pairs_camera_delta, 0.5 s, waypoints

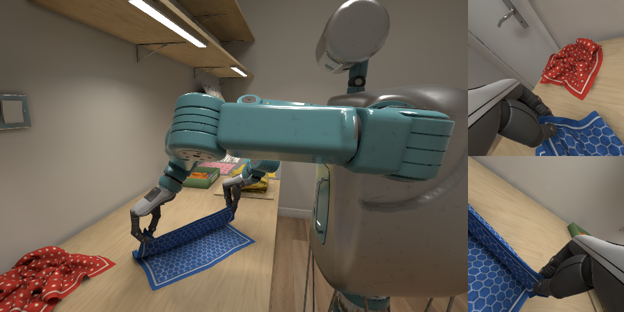R -9 175 800, -8 95 29, -72 -26 65, 0, tips 15 39 126, 20 51 126, 3 49 126. L -233 212 621, -7 96 26, 69 -13 71, 0, tips 15 -42 123, 21 -55 125, 4 -52 124. Base. Camera 1220, 1 -98 -22

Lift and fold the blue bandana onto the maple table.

R: position x=+24 y=+36 z=-21 rotation rx=-0.4 ry=+0.0 rz=+0.1 thumb thumb_x=+2 thumb_y=+19 thumb_z=-7 index index_x=-1 index_y=-12 index_z=-5 middle middle_x=+1 middle_y=-5 middle_z=-2 | L: position x=+23 y=+36 z=-21 rotation rx=-0.3 ry=+0.1 rz=-0.3 grip=+1 thumb thumb_x=+2 thumb_y=-8 thumb_z=-3 index index_x=+0 index_y=+7 index_z=-2 middle middle_x=+0 middle_y=+1 middle_z=-1 | base forward=+0 left=+0 turn_left=+0.0
